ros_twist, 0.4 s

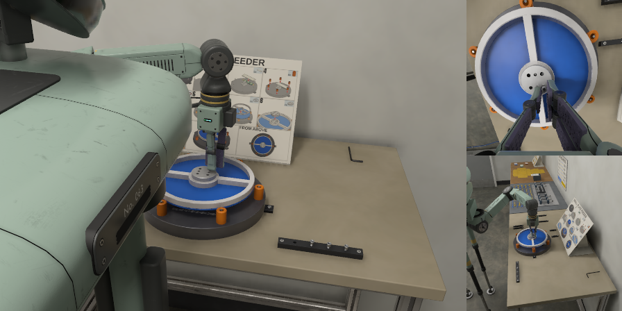R 637 -119 106, 0 0 -100, 99 -12 0, 9. Base. Camera -261 -306 589, 88 14 -45, 17 -98 4

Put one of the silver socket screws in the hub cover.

twist: {linear: {x: 0.000, y: 0.000, z: -0.010}, angular: {x: 0.00, y: -0.01, z: -0.04}}
gripper: {position: 0.006}
cmd_vel: {linear: {x: 0.000, y: 0.000}, angular: {z: 0.000}}
